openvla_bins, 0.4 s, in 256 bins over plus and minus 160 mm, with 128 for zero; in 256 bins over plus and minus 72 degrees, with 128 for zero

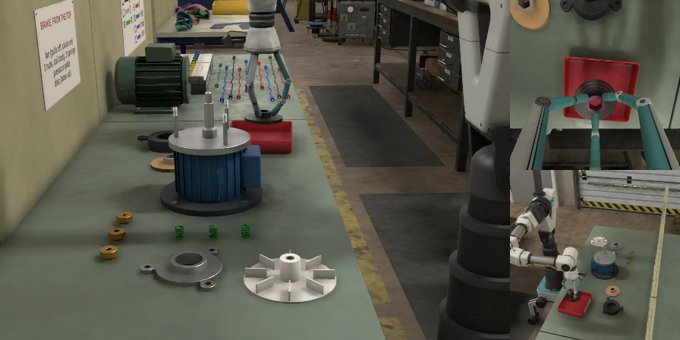R 19 -142 1586, 1 95 32, 49 -29 83, 32, tips 0 -21 198, 19 11 199, -21 13 199. Base. Camera 466, -1 -95 -32

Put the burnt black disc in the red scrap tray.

128 133 130 128 128 128 25 128 128 128 128 128 128 128 128 128 128 128 128
